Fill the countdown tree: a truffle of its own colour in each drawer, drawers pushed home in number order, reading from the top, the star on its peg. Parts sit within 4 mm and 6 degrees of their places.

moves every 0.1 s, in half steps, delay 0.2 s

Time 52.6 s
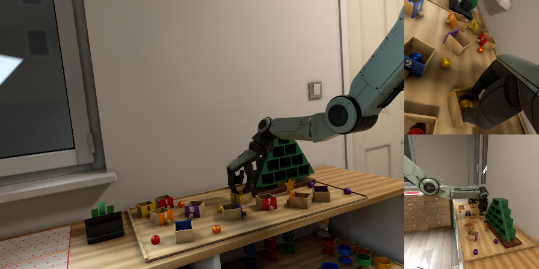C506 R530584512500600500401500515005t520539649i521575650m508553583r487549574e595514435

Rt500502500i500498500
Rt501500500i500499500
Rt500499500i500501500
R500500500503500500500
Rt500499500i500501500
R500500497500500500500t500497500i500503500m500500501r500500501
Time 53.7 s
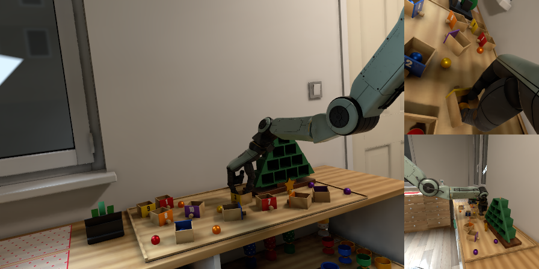C506 R530584512500600501401499515008t520537648i521577650m508552585r487549576e596515435

Rt499490501i499509501m499500503r500500501
Rt499494502i499506502
Rt499500501i500501501
Ri500500501
Rt499502501i500498501
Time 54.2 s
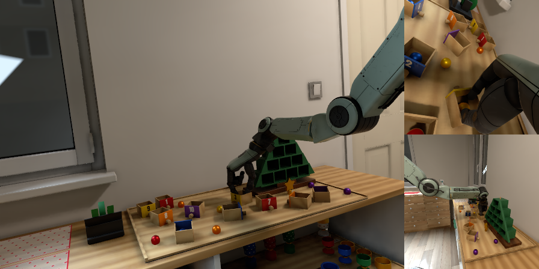C506 R530584512499600501401499515009t520537647i521577649m508552589r487548579e596515435

Ri500497501
Ri500496500
Rt500504499i500495499m500500499r500500499
Rt500501500i500498500m501500500r500500501
R500498500
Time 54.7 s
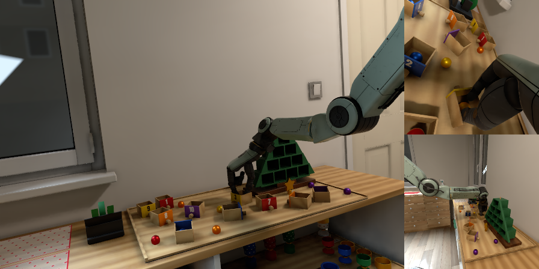C506 R530584512500600501401500515006t519539649i521575651m508552589r487548579e596515435

R500488500m500500501r500500501
R500476500
R497464497
R491460489501500501500
R476468473502502504500
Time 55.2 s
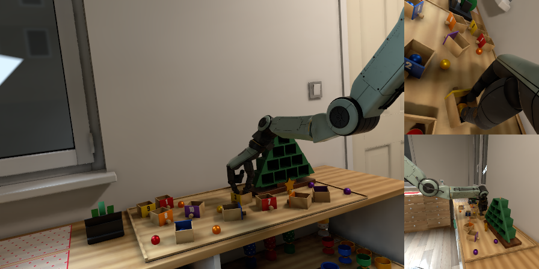C506 R530581512500600501401500515004t519540649i521573651m508552590r487548580e596515434

R458482457503502506500
R441492446
R432500444501502501500
R434512451499500499500
R442522463496498496500
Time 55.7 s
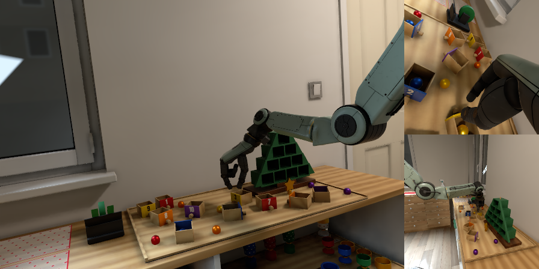C506 R521574504497600503401496516004t519540649i521573651m508552590r487548580e594520426

R459522476496498496500
R478518485497498497500
R493512493
hold
R500498500500500500500
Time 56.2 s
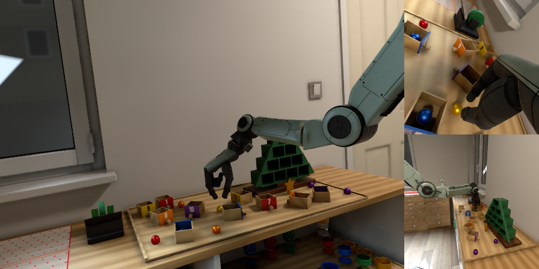C506 R508579494500600500401500515004t519540649i521573651m508552590r487548580e588519424

hold
R500502500t500499500i500501500
R500512500t500496500i499504500
R500522500t500492500i499507500
R500526500
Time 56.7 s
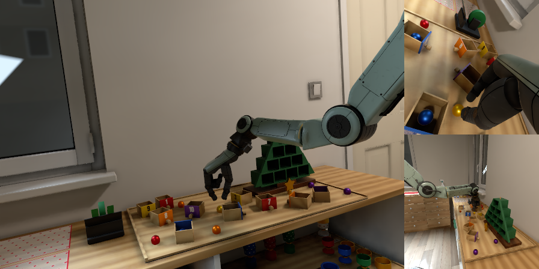C506 R508579494500600500401500515004t519540649i521573651m508552590r487548580e587519424

R500530500
R500526500
R500518500
R500508500
R500502500
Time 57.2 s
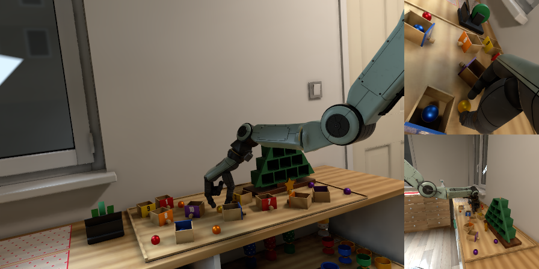C506 R508587494500600500401500515015t519532649i520579650m508552590r487548580e587519424

hold
hold
Rt500503500i500496500
Rt500507500i501493500
R503500500
Rt500505500i501493500
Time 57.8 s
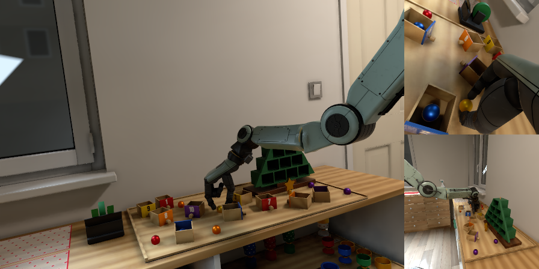C506 R508588494500600500401500515013t519533649i520578651m508552590r487548580e587519424

Rt500502499i500496499
Rt501503499i501494498m500500497r500500497
Rm500499496r500500496
Rt501507499i501495499
Rt501506499m500500496r500500497
